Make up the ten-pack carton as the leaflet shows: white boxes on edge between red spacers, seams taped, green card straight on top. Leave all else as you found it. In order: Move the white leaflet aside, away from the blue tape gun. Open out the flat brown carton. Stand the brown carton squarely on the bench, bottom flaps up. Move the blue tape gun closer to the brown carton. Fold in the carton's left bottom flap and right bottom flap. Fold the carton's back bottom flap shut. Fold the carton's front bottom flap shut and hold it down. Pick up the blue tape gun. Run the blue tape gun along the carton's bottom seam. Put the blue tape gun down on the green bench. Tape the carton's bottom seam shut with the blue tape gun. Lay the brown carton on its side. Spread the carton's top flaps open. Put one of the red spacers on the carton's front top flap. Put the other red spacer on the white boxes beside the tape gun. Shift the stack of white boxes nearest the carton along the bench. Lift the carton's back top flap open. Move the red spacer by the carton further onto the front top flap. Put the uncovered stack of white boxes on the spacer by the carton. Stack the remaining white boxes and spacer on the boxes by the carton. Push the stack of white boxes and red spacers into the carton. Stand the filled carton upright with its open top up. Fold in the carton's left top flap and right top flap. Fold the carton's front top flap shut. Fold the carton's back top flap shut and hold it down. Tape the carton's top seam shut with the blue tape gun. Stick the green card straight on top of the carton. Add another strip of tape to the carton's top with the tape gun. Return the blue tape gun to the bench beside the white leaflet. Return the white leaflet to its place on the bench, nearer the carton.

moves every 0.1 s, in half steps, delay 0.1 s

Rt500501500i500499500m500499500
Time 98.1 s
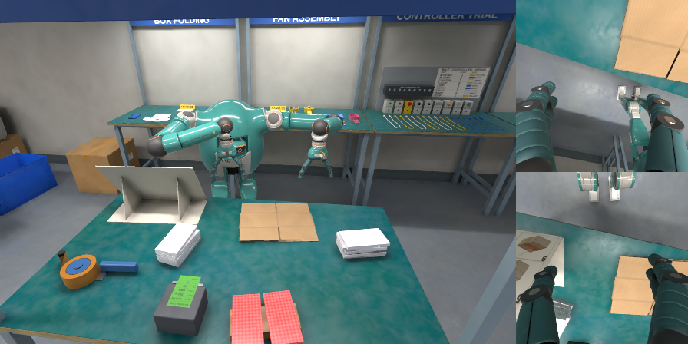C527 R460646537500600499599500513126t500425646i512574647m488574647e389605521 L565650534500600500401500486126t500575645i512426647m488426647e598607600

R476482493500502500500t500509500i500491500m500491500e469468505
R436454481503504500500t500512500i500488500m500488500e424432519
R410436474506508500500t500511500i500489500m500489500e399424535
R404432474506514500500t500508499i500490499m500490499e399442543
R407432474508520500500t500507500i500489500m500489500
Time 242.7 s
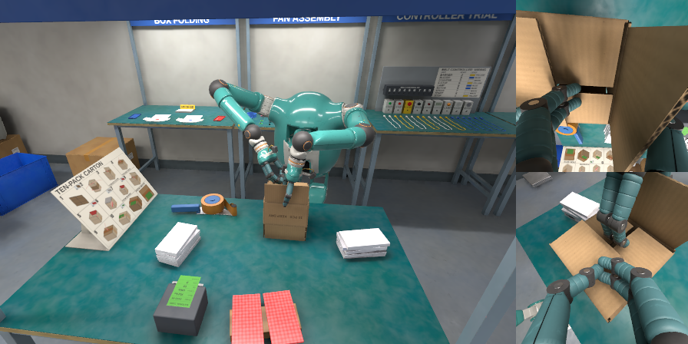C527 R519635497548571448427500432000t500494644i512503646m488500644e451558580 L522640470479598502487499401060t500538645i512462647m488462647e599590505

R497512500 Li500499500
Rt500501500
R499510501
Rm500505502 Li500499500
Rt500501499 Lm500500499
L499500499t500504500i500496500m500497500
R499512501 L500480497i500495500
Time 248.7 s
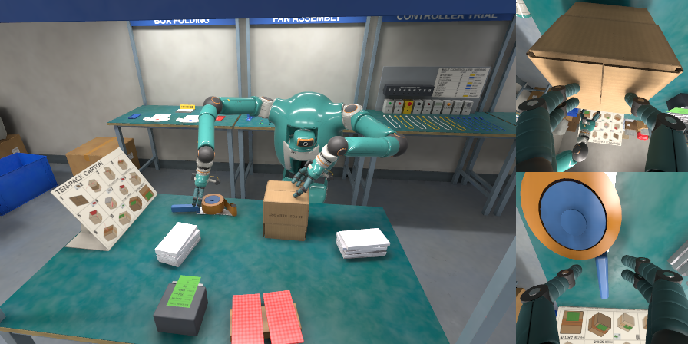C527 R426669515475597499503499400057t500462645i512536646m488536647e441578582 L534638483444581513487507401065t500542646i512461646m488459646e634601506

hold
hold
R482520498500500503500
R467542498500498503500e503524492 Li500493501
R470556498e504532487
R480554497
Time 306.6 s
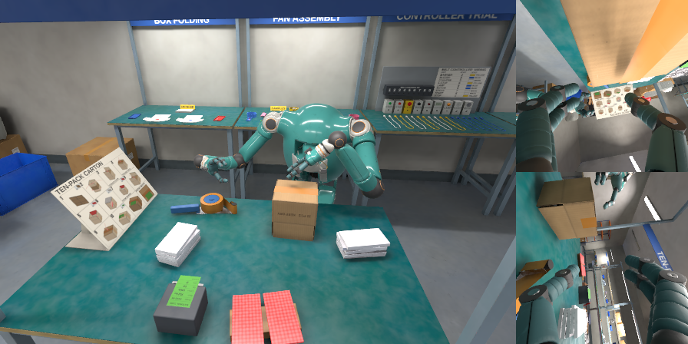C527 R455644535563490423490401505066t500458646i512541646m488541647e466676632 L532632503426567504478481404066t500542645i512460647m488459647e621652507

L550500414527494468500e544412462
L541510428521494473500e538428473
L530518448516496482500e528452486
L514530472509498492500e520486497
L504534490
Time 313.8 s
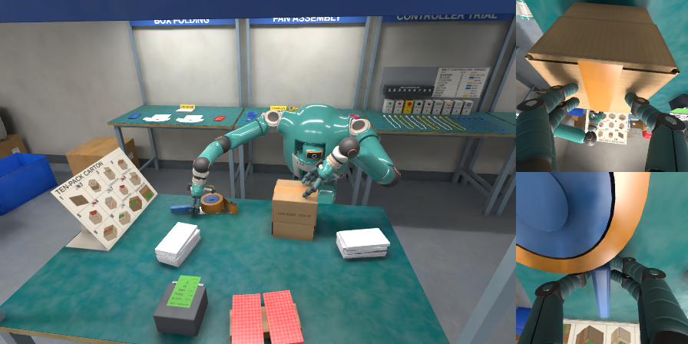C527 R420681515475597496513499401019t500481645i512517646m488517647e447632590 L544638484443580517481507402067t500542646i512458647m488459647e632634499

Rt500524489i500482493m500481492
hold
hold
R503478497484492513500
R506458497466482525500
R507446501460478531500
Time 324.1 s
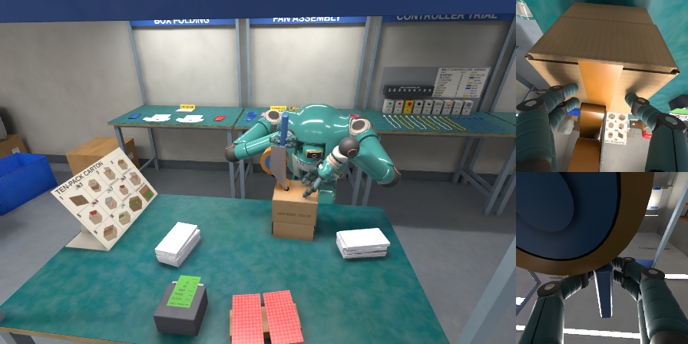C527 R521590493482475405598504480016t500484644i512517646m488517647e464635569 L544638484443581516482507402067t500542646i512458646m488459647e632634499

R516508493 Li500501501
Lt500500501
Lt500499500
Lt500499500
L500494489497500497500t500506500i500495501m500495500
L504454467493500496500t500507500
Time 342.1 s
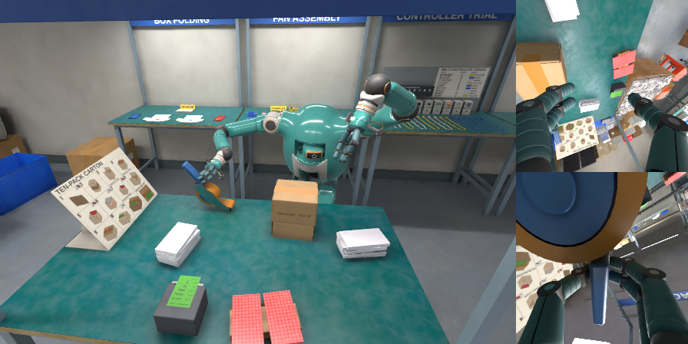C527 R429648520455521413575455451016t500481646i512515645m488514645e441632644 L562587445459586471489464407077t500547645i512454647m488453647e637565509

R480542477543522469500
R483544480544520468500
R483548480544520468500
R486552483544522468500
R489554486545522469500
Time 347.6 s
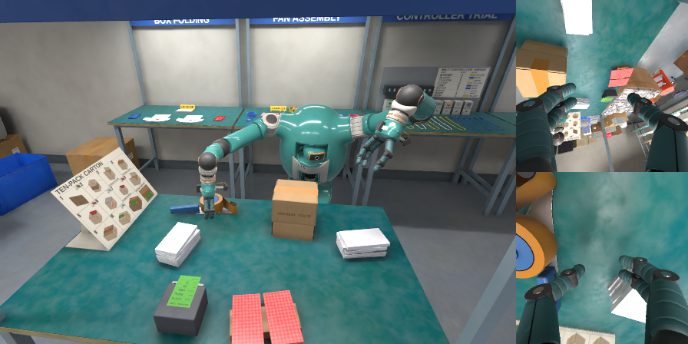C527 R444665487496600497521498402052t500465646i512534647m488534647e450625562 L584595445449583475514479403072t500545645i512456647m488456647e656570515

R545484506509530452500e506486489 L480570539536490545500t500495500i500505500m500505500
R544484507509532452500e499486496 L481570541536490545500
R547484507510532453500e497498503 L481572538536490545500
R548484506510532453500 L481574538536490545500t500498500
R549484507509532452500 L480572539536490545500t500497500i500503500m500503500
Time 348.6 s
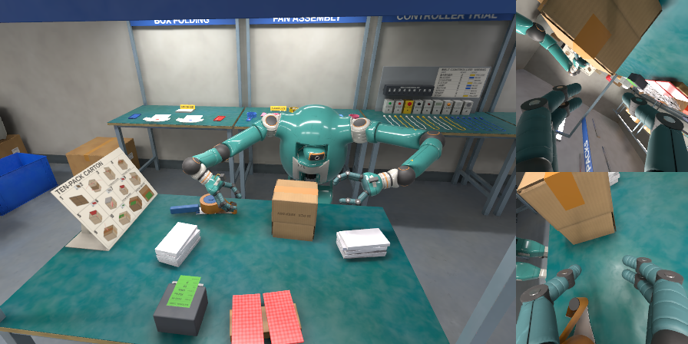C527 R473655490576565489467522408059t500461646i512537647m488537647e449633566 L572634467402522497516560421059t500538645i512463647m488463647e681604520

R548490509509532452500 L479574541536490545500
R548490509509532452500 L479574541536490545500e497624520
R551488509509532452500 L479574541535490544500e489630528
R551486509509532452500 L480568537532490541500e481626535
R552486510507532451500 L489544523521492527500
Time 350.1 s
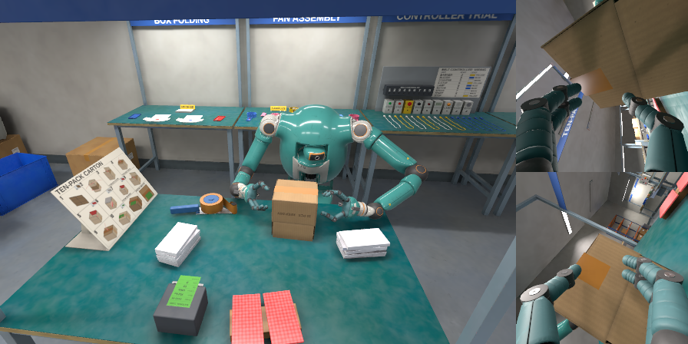C527 R502654494557471423479585452059t500461646i512537647m488537647e477687612 L565657481404475485486586451059t500538645i512463647m488463647e679646528

R500500500
hold
hold
hold
R509500497 L493500501
R525500494 L479500504
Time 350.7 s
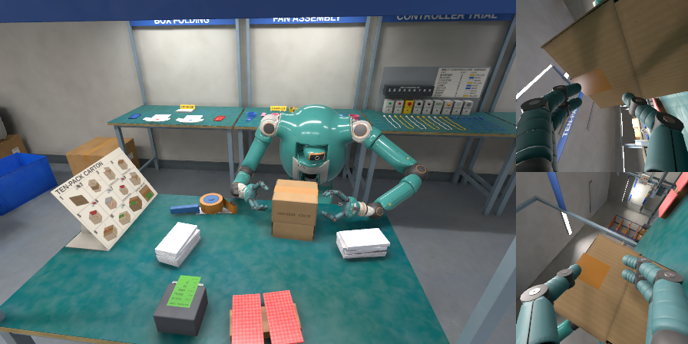C527 R502654494557471423480586453059t500461646i512537647m488537647e477687612 L565657481404475485486586451059t500538645i512463647m488463647e679646528

R535500493 L470500507
R538500493 L467502507501500499500
R533500493499498499500 L473502507
R530502499
R523500500 L486500508t500502501
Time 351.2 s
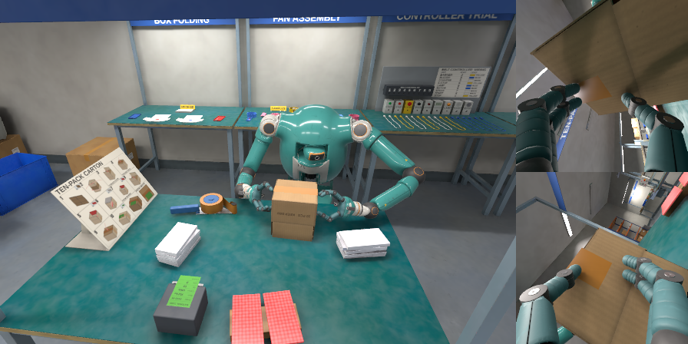C527 R507654493556470423480586452059t500461645i512537647m488538646e480688611 L560657481404476484487586451058t500537645i512461646m488463647e677649528

R517500500m500500501 L491500506t500503501
R514500500 L493500504500500500500i500503501
R511500500 L494500503t500504501
Li500503501
Lt500504501
hold
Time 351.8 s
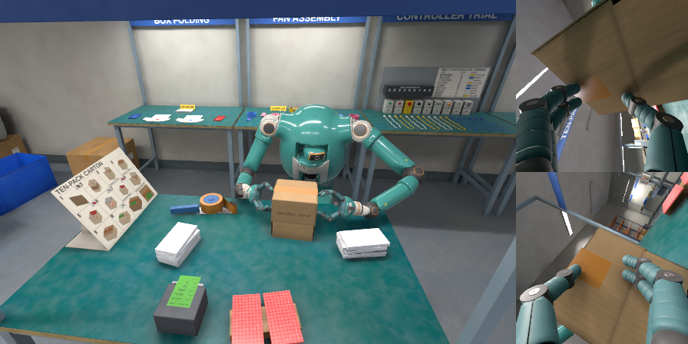C527 R507654493557470423480586452059t500461645i512537647m488538646e480688611 L560657482404476484486586451059t500538646i512462647m488463647e677649528

hold
R511492500504498501500m500500501 L493494501504500499500t500504500
R510478499513498499500 L493480501513500496500
R510470499518498496500 L493472501518500496500
R510468499521498496500 L494472500521500496500
R510472496524496496500 L493474499524500496500i500500501
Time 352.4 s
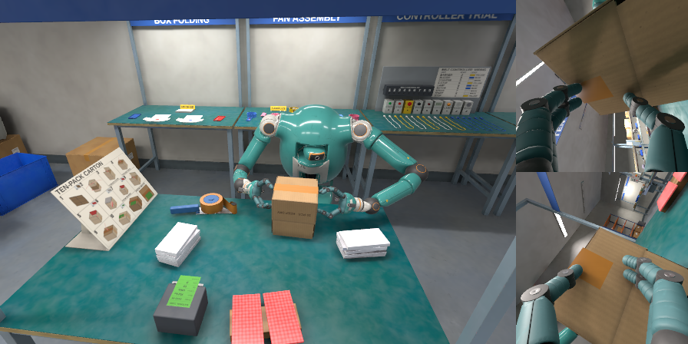C527 R508649493556479420482591464058t500463645i512537647m488539647e466680612 L561652481404480482488592462060t500540645i512464646m488463647e680644527

R507474493525496494500t500497500m500498500 L493476496525500494500
R509476492525498494500m500497500 L493478496527500493500i500499501
R510476490528498495500t500496500 L492480494528498495500
R509480489530496493500 L492482491528498495500t500501500
R506484489530496493500t500496501m500496500 L490486490530500493500
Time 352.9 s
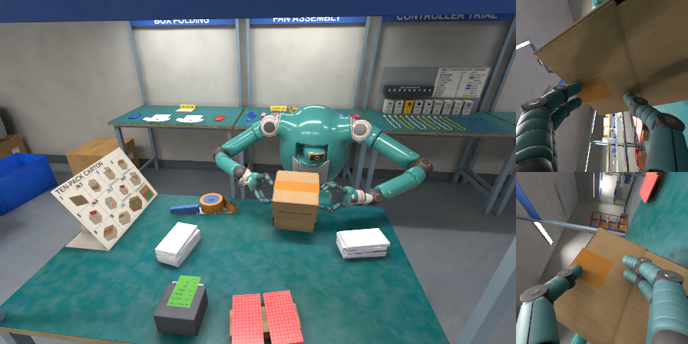C527 R508643490556495418486598485058t500463645i512537647m488539647e443654606 L561647479403489477492598484060t500540645i512463646m488463647e682638526

R504486484533496493500t500496501 L490488490533500493500t500501501i500499502
R502488482534498495500t500496501m500496500 L490492490533498493500t500501501
R502492482534498495500t500496501 L489496489533498493500
R503494480534496495500 L489498486533500493500t500501500i500499501
R504500479534496495500 L490502484534500492500
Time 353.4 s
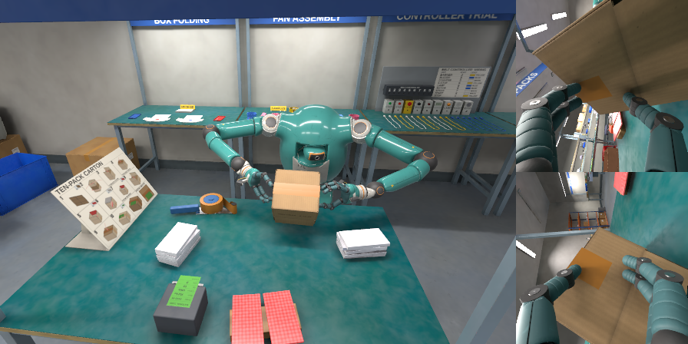C527 R507642486558517420492599515059t500461646i512537647m488537647e434617595 L560646475403501474497599514060t500539646i512462647m488463647e682629523

R503504477534498495500 L490506484534498492500
R502508479534498495500 L489510483534498492500t500501500
R502510479535496496500 L490514484535500493500t500500499i500501500
R503514477535496496500t500498500 L490518484534500492500t500499500
R504518479534496495500 L490520484533498493500t500499500
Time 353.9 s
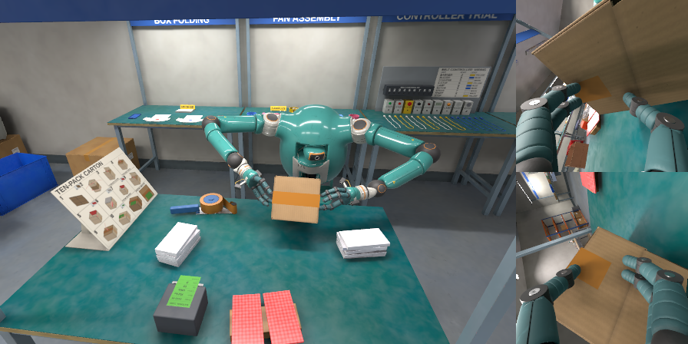C527 R506644480561537430497589545059t500460646i512537647m488537647e436603586 L560648470404514475501589545061t500540645i512461647m488463647e679616518

R506522480533498496500m500499500 L490524487533498493500i500501500
R506526480533498496500t500499500 L492526489533500493500
R507526482531498495500m500500501 L490526490531502495500
R507530484531498495500 L490530490531500495500
R507530487530498496500 L490532493528500495500i500501500
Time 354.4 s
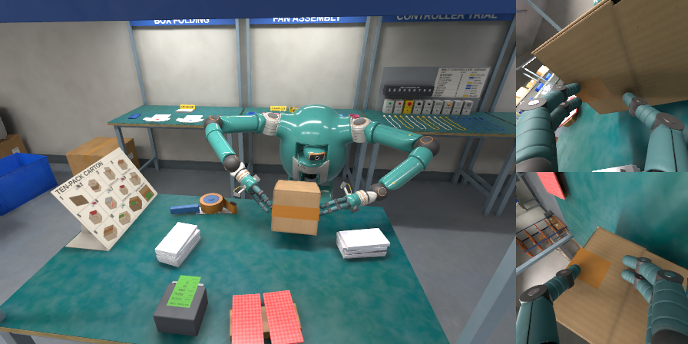C527 R506652476564554444500572570059t500460646i512537647m488536647e441600576 L559656466405525479504572569060t500539645i512462647m488463647e672607513

R509532489527498496500t500499500m500501500 L490532496527500496500
R510534490525498497500t500500499 L490532499527500496500
R510534493524498496500t500501500 L490532499527502496500
R509532494523498494500m500501500 L490530499523502497500
R510534496521498496500t500500501 L490532501521500496500t500499500
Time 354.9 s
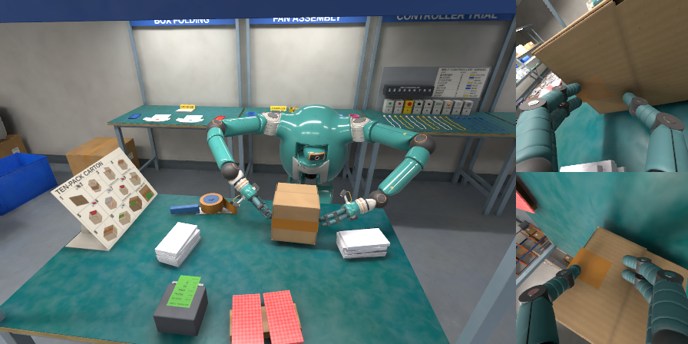C527 R505661473566563459502553585059t500461645i512537647m488537647e445602566 L559666465407533486506553584060t500539645i512462646m488463647e664603509

R511526497517498497500 L490526501517500497500
R511516500 L490512501
R513508501 L491508503t500499500
hold
hold
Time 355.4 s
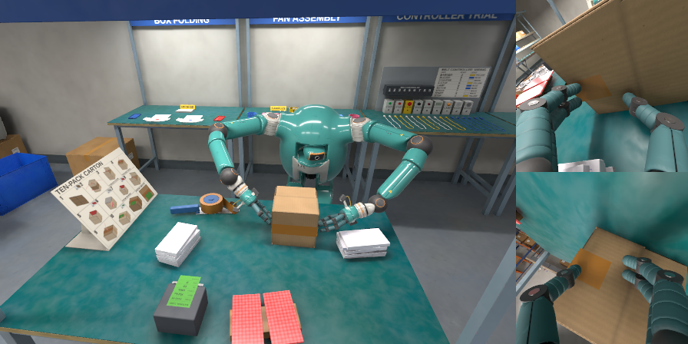C527 R505666473567566465503545589059t500461645i512537647m488538647e448605562 L559670465407536489507545589059t500539645i512462646m488463647e661604507

hold
Li500500501
R506500500t500496500i500504500m500504500 L497498500t500503501i500496501m500496500
R497498503t500495500m500505500 L507496499t500504501
R486494503t500495500m500504500 L517492497i500495501
R475492503t500498500m500501500 L524492499t500502500i500498500
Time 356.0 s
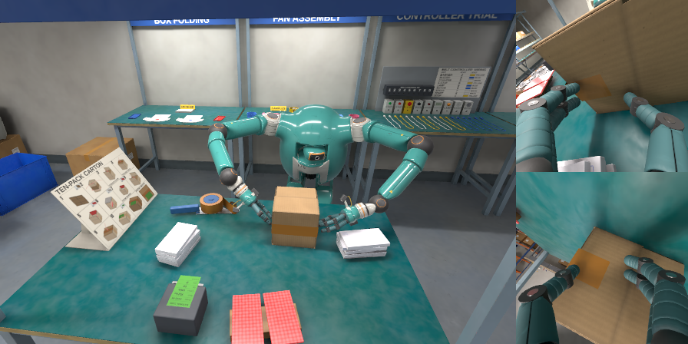C527 R505666473567566466502544590066t500458646i512540647m488541647e448605562 L560670465407536489507545589065t500541646i512460647m488460647e661603507

R480494503t500501500 L521496499
R490498501 Lt500500499
hold
hold
hold
R500472500 L500450500
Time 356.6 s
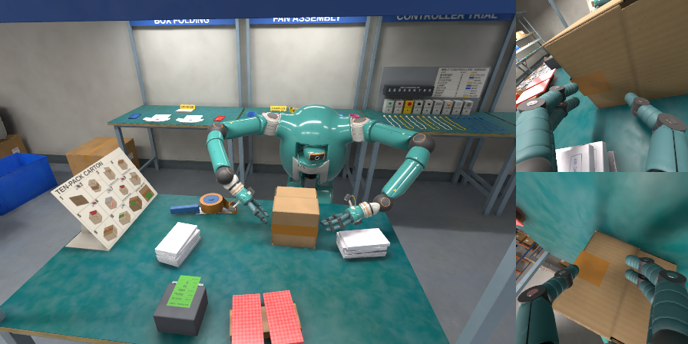C527 R501665474567566466502544590066t500458646i512541646m488542647e447605564 L563669464407536489507545589066t500542645i512458647m488459647e663602508

R500446500 L501402499
R501458501 L501384501
R500488503 L501388501
R500500500 L499388499
L497396500e498430527
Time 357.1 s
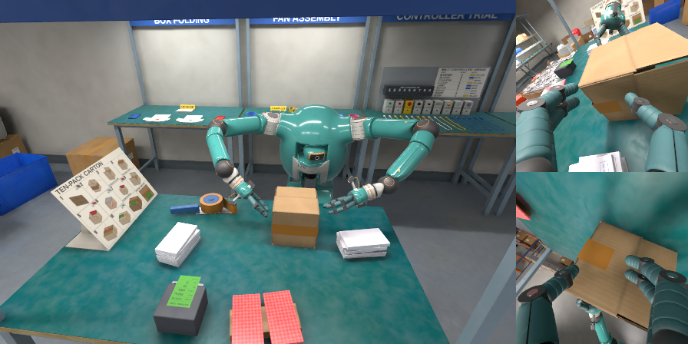C527 R501657474567566466502544590066t500458646i512541646m488541647e446602565 L563646464407535489506545589067t500542645i512458647m488459647e666587513

L500436500
L500480500
Li500501500
hold
B500500499
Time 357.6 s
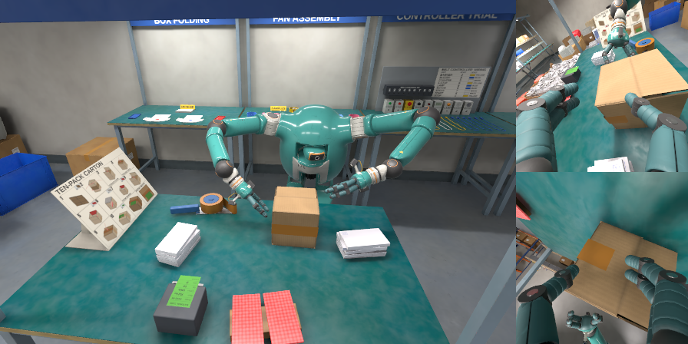C527 R501657474567566466502544590066t500458646i512541646m488541647e446602565 L563631464407535489506545589066t500542645i512459647m488459647e666577517

B499500492
B496501479
B494502464
L500498503 B492503451
B491504441
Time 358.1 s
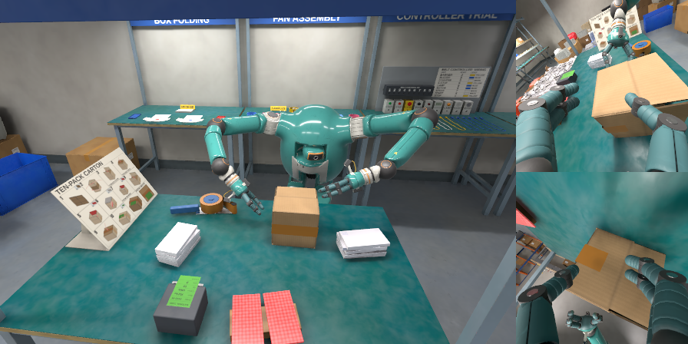C527 R494657480565566462507544589066t500458646i512541646m488541647e444602574 L555631466407535495512545588066t500542645i512459647m488459647e661577513

R500500500 B489504434
B489504430
B489505430
B489505433
B490504440
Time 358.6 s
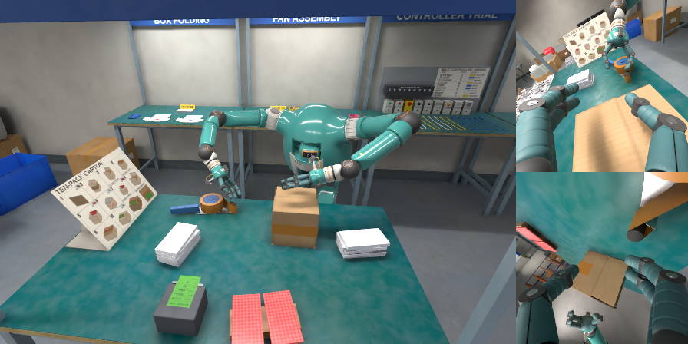C527 R466657510553566447529545585066t500458646i512541646m488541647e442602613 L521631481408535518534545583066t500542645i512459647m488459647e636577500

B492503450
B495502462
B497501476
hold
hold
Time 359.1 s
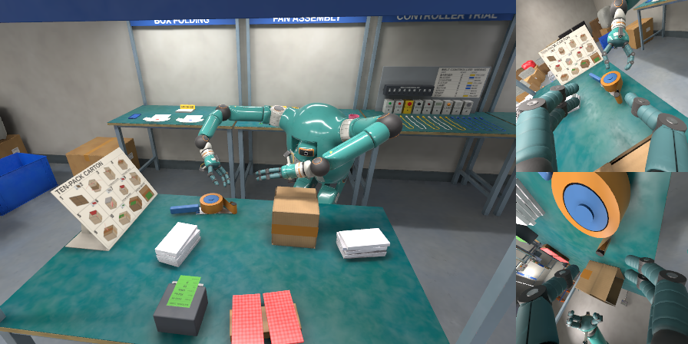C527 R451657534543566438544545578066t500458646i512541646m488541647e446602640 L501631496413535534548545575066t500542645i512459647m488459647e617577494

hold
hold
hold
R526502492484486513500t500504500i500496500m500496500 L507502493504474499500t500497501i500503500m500503500
R550502485469474528500t500512500i500488500m500488500 L516504485510450499500t500496500i500503499
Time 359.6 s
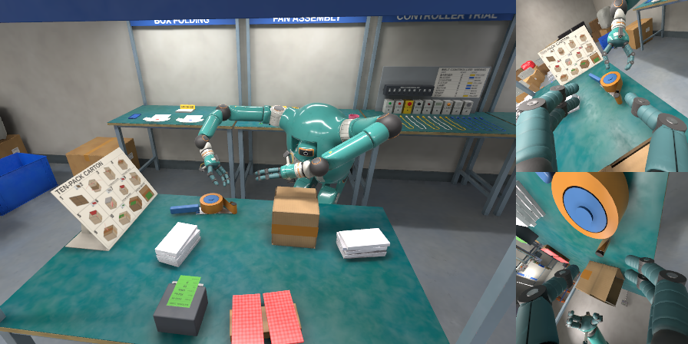C527 R451657534543566439544544578066t500458646i512541646m488541647e446602640 L501631496413535534548545575066t500542645i512459647m488459647e617577494

R557502486466474531500t500512500i500488500m500488500 L520504486511450497500t500497500
R552500488469476528500t500512500i500488500m500488500 L518504487510460496500t500497500i500502500m500503500
R550504488470476527500t500512500i500488500m500488500 L516506487509462494500t500499500m500501500e540558492
R555504485466476531500t500511500i500488500m500488500 L518508482513452493500e531560492
R562502483464474535500t500506498i500496499m500495499 L520502477516444493500t500501500e513542493
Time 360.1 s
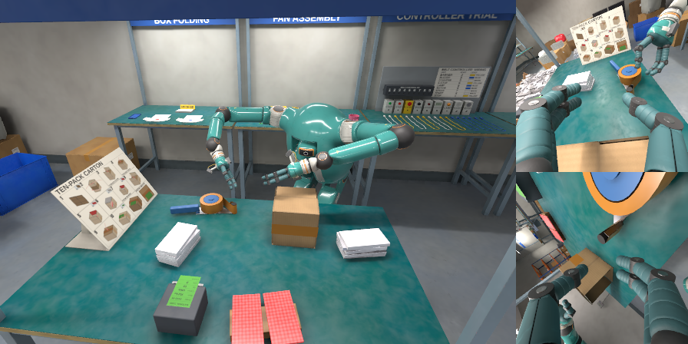C527 R466658530542558430510574567036t500473646i512526647m488527647e445606643 L506633491407537498513536592059t500538646i512462647m488462647e632589493

R564502482464474538500t500502500i500498500m500498500 L520500477516442493500e492518494
R565504481464476538500t500504499i500497499m500497499 L517502480520444492500e475500494
R567506482466478539500t500512496i500490497m500490497 L516504479523444489500e462494493
R564502482469480539500t500501500i500499500m500499500 L517502477523446489500e455488494
R557502483473484535500t500507498i500494499m500494499 L519504479523452489500
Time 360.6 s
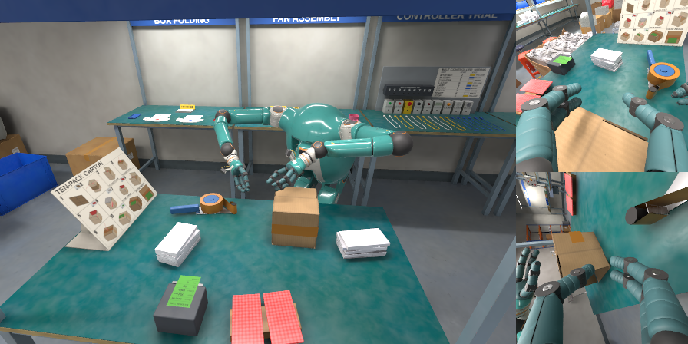C527 R483658524540548422467587537017t500483644i512518646m488518646e445609640 L511633485422548459465521591059t500539645i512463647m488462647e629593491

R554502486476486532500t500495503i500503502m500503502 L517504477523456489500
R554502486477486534500t500496502e529406421 L517504477527456487500
R550502485479486535500m500503501 L517504477528456486500
R552506485477488539500e550428414 L516502476531456486500
R561504482474488545500e564430403 L517504475535456485500
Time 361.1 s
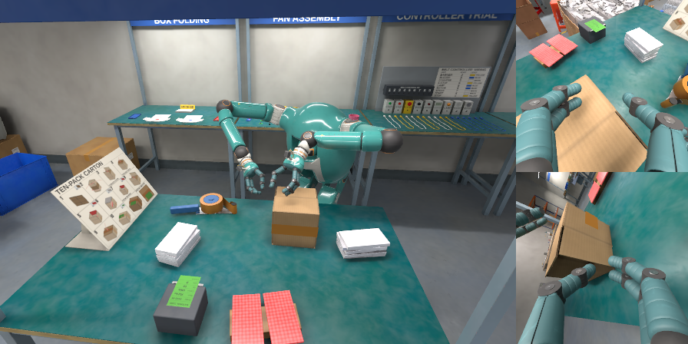C527 R499659520538541417436576509018t500482645i512517646m488517647e451590623 L517635478450567445430506571059t500539645i512463647m488462647e618590490

R565502481474488551500e568450407 L520502469538458485500
R567504482476488552500e566468418 L520502469541460485500
R565504483477488551500e571476421 L519502470543462483500
R567504485478490552500e577480424 L520504469547464482500
R567502485480490554500e577488433 L523504466548470483500
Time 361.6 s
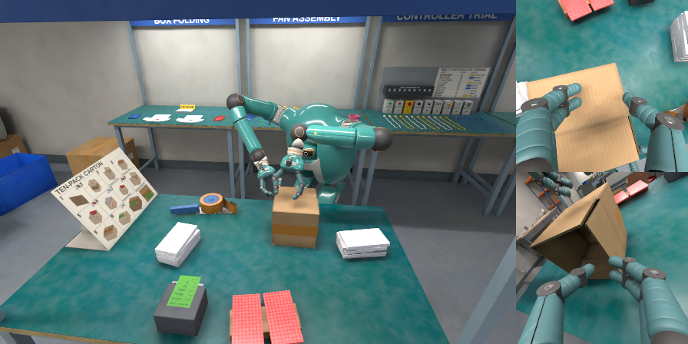C527 R518660515529536411407534483019t500481646i512518647m488518646e474576594 L524636470485592465406498535059t500539645i512463647m488462647e607588491

R562504486483490554500e574496441 L524508465550474482500e460502505
R545502492487494538500e554498461 L521508465548476483500e453504504
L517508469545482486500
R503502500 L513524479530490490500
R499500499500500500500 L506534492510496496500
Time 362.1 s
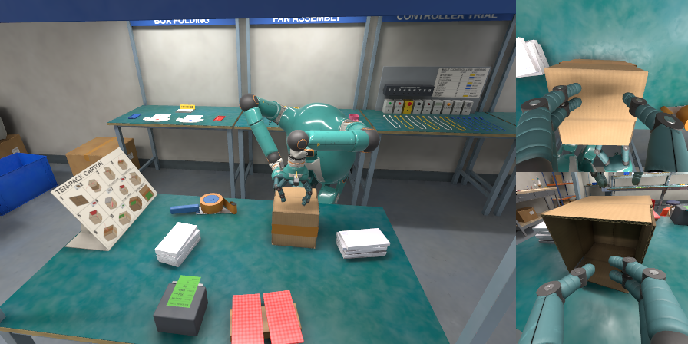C527 R530660513522534409403500477019t500481646i512518647m488518646e485576586 L530639464502600505401502514059t500539645i512463647m488462647e596590492

L503530497
hold
R500500500 Li500499500
hold
hold
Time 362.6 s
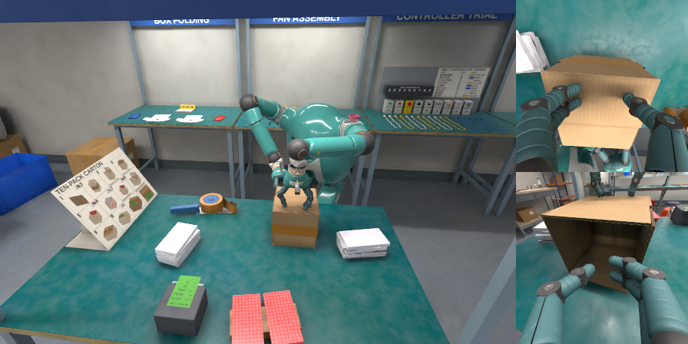C527 R529660513522534409403500477019t500481646i512518647m488518646e485576586 L531643463505599510401503513059t500539645i512463646m488462647e594593491

hold
L501508499i500499501
L500512497
L500516497
L500520497501500501500
L500522497
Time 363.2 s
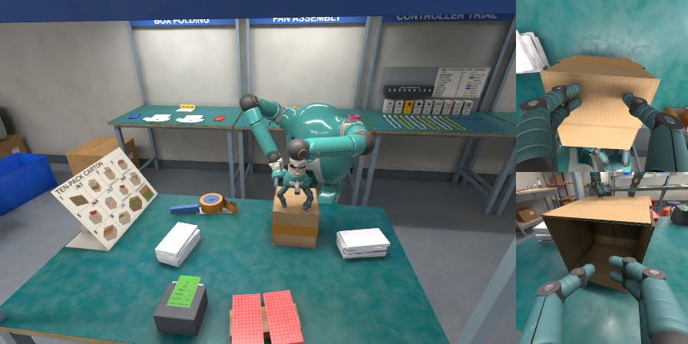C527 R530660513522534409403500477019t500481646i512518647m488518646e485576586 L531643463504599509401503513059t500539645i512463646m488462647e595593491

hold
Li500499502
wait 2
R497486460486500497500e484524498 L500524497
R496468425475502494500e472550497
R492452424473504493500e479538498 Li500499503
R493438439475502494500e494510500 Lt500501501
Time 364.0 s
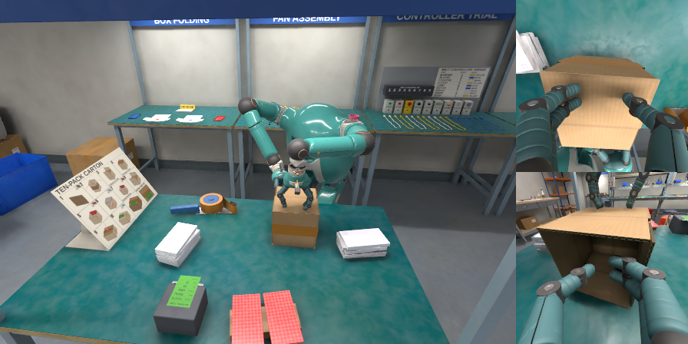C527 R529657505522525406403500477019t500481646i512518647m488518646e482581585 L531644463504599509401503513059t500538645i512462646m488462647e595593491

R495426455480502497500e503482506
R495416460487500499500e503464514
R492412449494500500500e508450517 Lt500501500
R489420438504500501500e520450511 L500524506
R488450422508500503500i500504501e525472497
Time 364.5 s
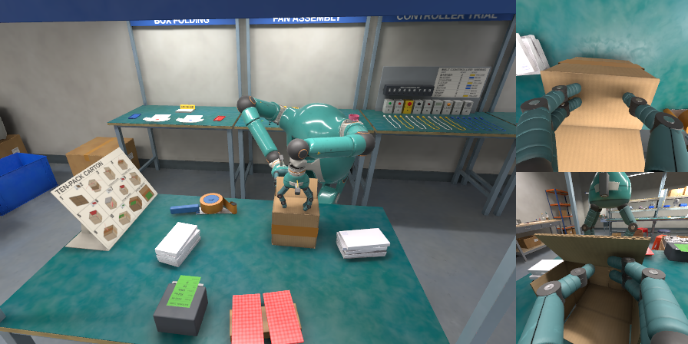C527 R528638492521510403402500479018t500481646i512515645m488518646e483577587 L531643462504600509401503513059t500539646i512463647m488462647e594593491

R489478418511500503500i500506502e526498483 Li500498502
R492494443i500502501m500504502e517504486
R497500483m500506503
R503506534i500499500m500507503
R509508572m500507503
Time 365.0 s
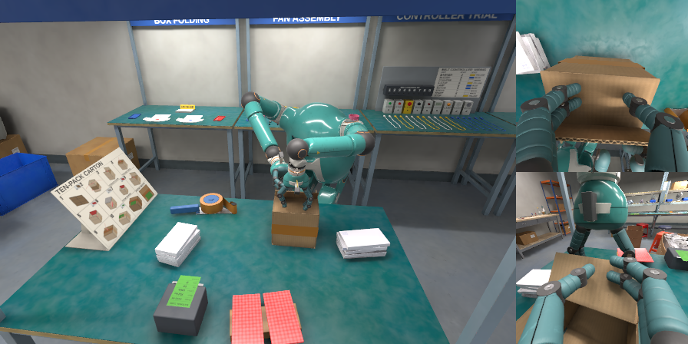C527 R526630478521517404402500479018t500481646i512519647m488514645e487574586 L531643463505599509401504513059t500539645i512463647m488462647e594593491

R512512589m500506502e487468530
R511514588503500500500e490472527 Li500498502
R514528568510500501500m500499500e498480516 Lt500502500
R518550547517498503500m500497499e537474492
R522574526525498506500e606456465
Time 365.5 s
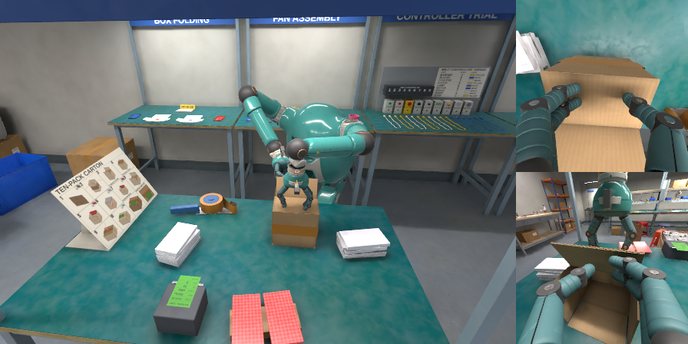C527 R529634499521520404402500479021t500481646i512518647m488521648e485567592 L531643463505599509401504513059t500538645i512462647m488462647e594593491

R523582509532500507500e650458456
R518584496532500507500e623490460
R520580486527496507500e570520465
R528570466518490504500e510546468
R539558448511484503500 L500524497t500500501
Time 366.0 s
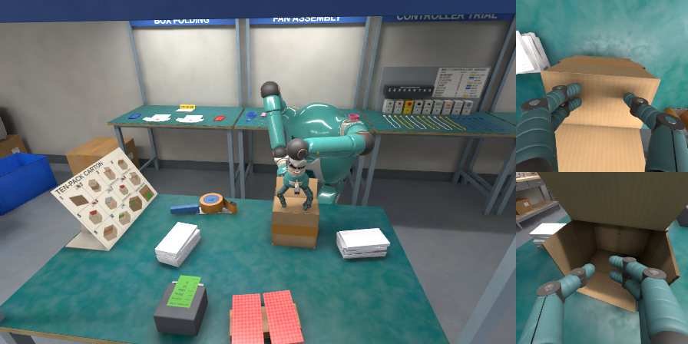C527 R535656502521545413403500476020t500481646i512518647m488518647e512562582 L531643463505599509401504513060t500540645i512463647m488462647e594593491

R548544447507482501500
R561532457503482500500 Li500498502
R572520471500486500500
R576510481500488500500
R581506485500488500500
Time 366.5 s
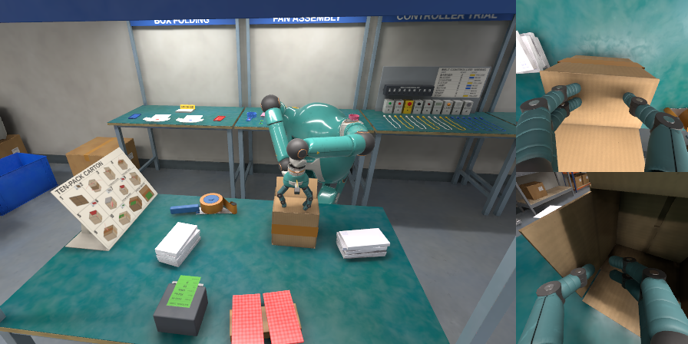C527 R551667491533550420407500462019t500481645i512518647m488518647e513576574 L531643463504599509401503513060t500539646i512462647m488462647e594593491

R582506486500490500500e554512489
R558504490500494500500t500490504 Lt500501500
R514500494t500491503
R463500503500504500500 Li500501502
R424502508500508500500t500494502 Li500501501
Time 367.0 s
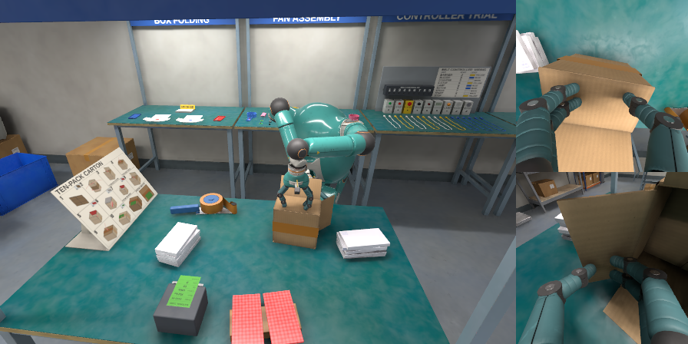C527 R566668489538550422410499456019t500482645i512519647m488518647e522578572 L531643463505599509401503513061t500539646i512460647m488462647e594593491

R407502511500510500500t500497501 Li500502501
R404502514501512499500t500501500e445488515 Lt500500499
R407502514501512499500t500503499e446490517 Li500503501
R409502514500510500500t500504499e448492518
R409502511500512500500t500503499 Li500503502
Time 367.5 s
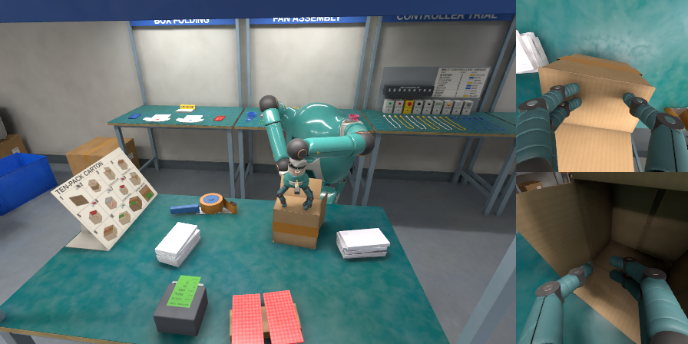C527 R542668492531550419406500465023t500478647i512518647m488518647e508576576 L531643463505599509401504513061t500539645i512460646m488462647e594593491

R411502509500514500500 Li500504502
R414502509500514500500 Lt500500501
R411500509500514500500m500503500e439502526 Li500503502
R408502509500514500500
R415502508501512499500i500504500m500501500
